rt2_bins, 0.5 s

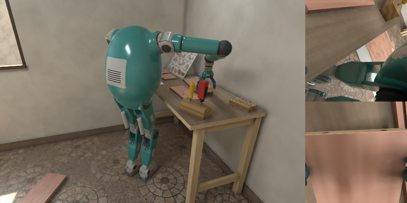R 361 -390 820, -1 -1 -100, -68 73 0, 116, tips 0 -67 146, 12 66 147, -12 66 147. L 232 14 876, -31 -76 -57, -70 -22 68, 126, tips 0 75 145, 12 -74 147, -12 -73 147. Base. Camera -1006 -879 1325, 73 54 -41, 60 -80 1

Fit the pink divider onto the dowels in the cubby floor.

0 128 128 127 129 127 128 51 128 128 128 128 128 128 128 128 128 128 128 128 128 128 128 0 128 128 128 128 128 128 128 128 128 143 161 154
